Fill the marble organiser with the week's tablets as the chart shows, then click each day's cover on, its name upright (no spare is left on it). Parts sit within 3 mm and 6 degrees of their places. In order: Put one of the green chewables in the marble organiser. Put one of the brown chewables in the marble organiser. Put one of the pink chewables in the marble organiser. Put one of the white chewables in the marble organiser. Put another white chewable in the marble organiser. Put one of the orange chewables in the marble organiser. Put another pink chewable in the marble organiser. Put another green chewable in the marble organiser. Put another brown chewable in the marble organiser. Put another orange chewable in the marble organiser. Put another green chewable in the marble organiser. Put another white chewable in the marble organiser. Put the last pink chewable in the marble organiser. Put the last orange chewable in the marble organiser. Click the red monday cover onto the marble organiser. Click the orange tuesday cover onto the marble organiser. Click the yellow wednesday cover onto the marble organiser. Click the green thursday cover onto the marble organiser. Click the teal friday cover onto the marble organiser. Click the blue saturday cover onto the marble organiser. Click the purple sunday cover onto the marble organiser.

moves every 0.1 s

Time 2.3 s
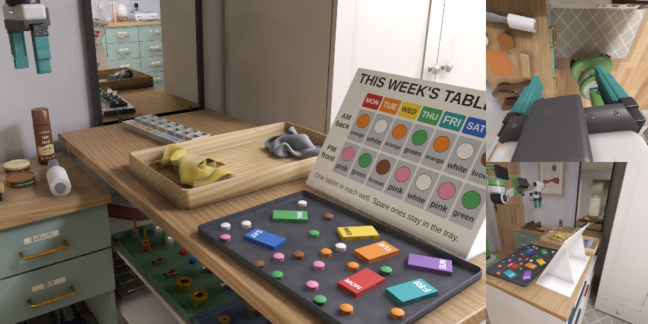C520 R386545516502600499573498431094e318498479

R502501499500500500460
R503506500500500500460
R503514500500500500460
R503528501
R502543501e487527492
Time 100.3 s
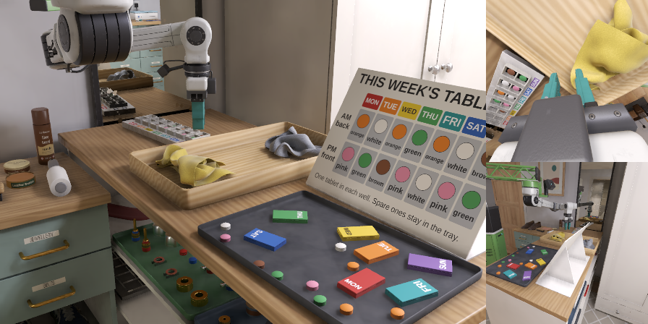C520 R470590563500600500500500400030e387542568

R534502444499510500500e544497520
R533502444499510500500e550485522
R533502444499511500500e560486520
R533502443499511500500e568495516
R534502443499510500500
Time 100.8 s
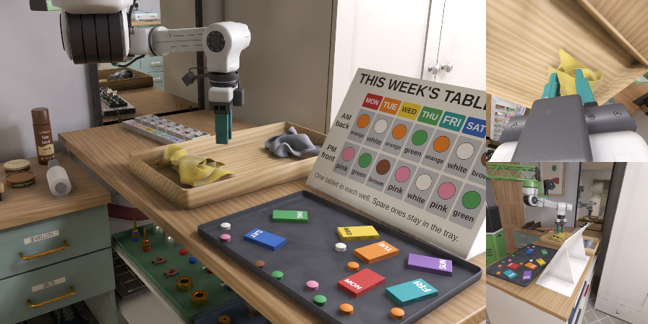C520 R487590533499600500481500402030e416540578

R533502444499510500500
R533501444499511499500
R533501444500511499500
R533502444500510500500e585497480
R533502444499510500500e581496472
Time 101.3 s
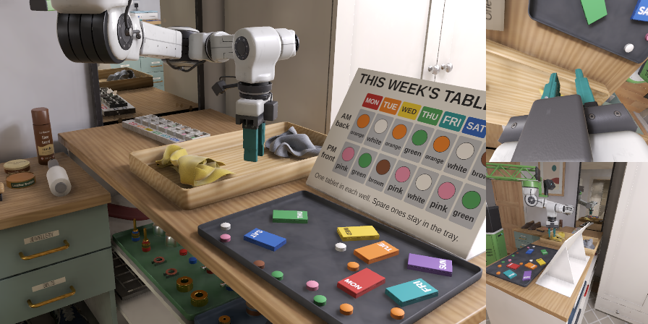C520 R505590503499600500463500407030e458542575

R533501444499510500500e576496466
R533501443499511499500e571497460
R533502443500511499500e566496455
R533502444500510500500e560495451
R534501444499510500500e553494448
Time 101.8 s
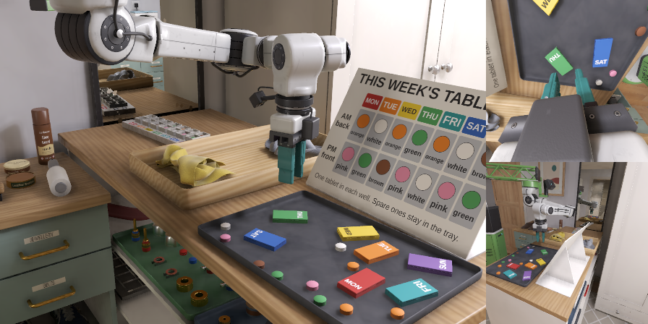C520 R522590472499600500446500416030e494541554

R534501444499511499500e547493446
R533501444499511499500e541493445
R533503445500510499500e536492444
R531510448500509499500e529496446
R529520453499509499500e522501449
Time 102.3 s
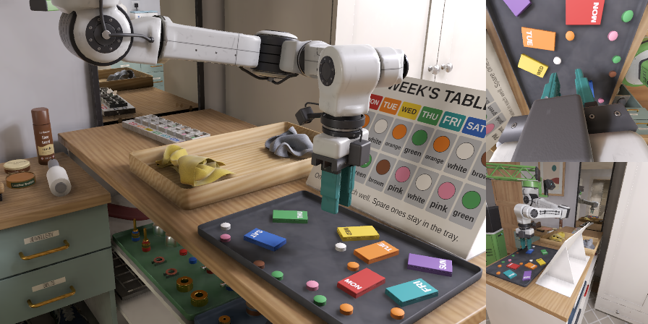C520 R539592443500600500432500427030e514540525

R522531465499507500500
R515537478499505500500
R509534490
R504526498
R502515502500500499500
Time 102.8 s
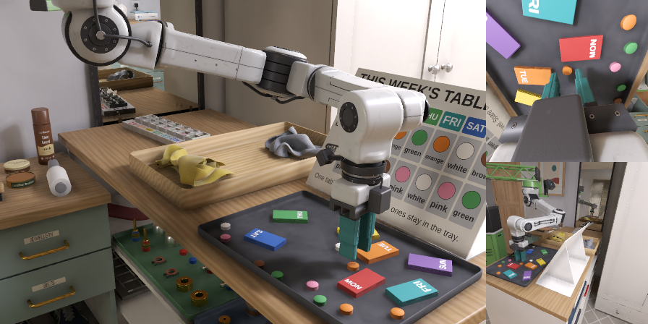C520 R544607434499600500427499431030e517547513

hold
hold
hold
R501509501
R500516500500500500495
R500516500
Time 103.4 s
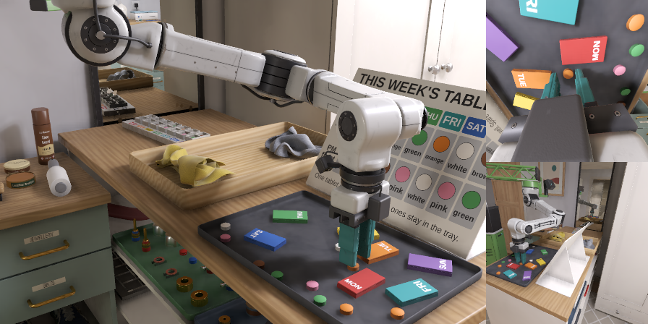C520 R544610434500600500427500431030e517549513

R500511500
hold
R501503501
Re502493500
R501502501500500500475
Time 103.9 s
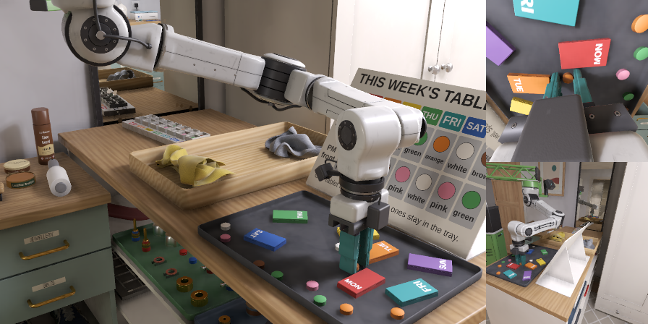C520 R544613434500600500427500431025e517550513

R500501501
hold
hold
hold
hold
R500489501
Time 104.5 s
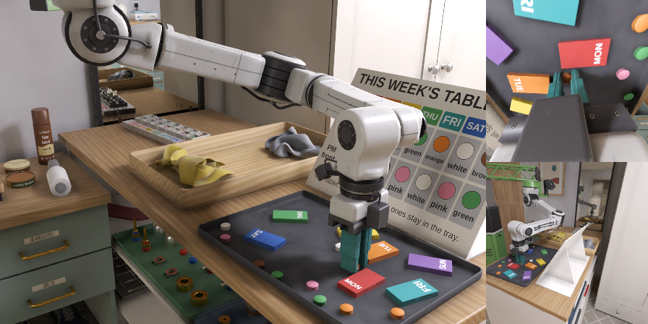C520 R544613434500600500427500431018e517550513

R500475502
R497461510
R491455519e500473520
R483460533e494475532
R477472545e486483543
